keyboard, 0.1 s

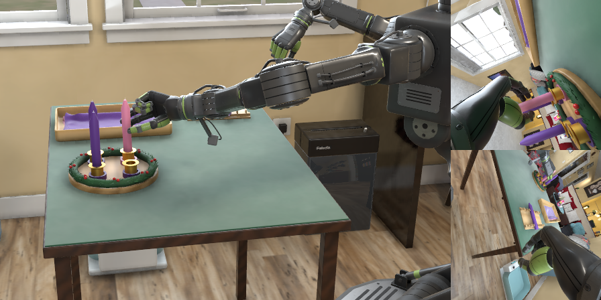R 193 619 2252, -19 97 15, -62 0 -78, 5, tips 15 32 124, 16 61 125, 6 44 74, -10 40 66, -22 39 60. L -228 609 1654, -87 30 -40, 43 6 -90, 28, tips 15 -26 124, 24 -69 125, 6 -68 125, -10 -42 58, -22 -40 53. Base. Camera 720, 0 38 93, 100 -1 0

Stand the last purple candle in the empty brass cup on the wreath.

L> d1 z3 thumb -1 -1 1 ring 0 0 2 little 0 0 1
